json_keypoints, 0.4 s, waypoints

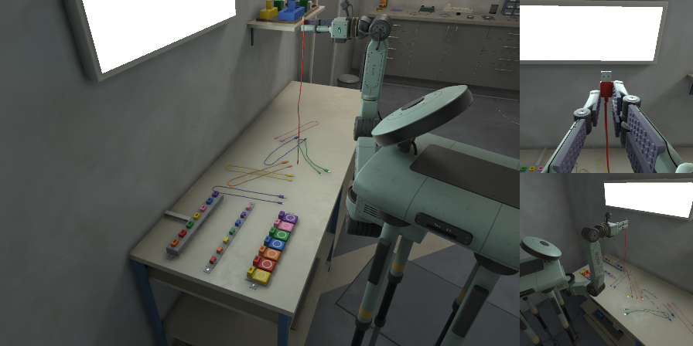R 633 -206 1525, 96 29 -7, 29 -96 0, 15. Base. Camera -78 887 1810, 53 -62 -57, -76 -65 -1
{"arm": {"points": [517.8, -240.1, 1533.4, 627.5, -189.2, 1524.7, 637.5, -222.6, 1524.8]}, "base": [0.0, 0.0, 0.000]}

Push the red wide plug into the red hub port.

{"arm": {"points": [517.5, -240.6, 1535.2, 627.3, -190.3, 1525.2, 636.8, -222.1, 1525.2]}, "base": [-10.4, 38.9, -0.001]}
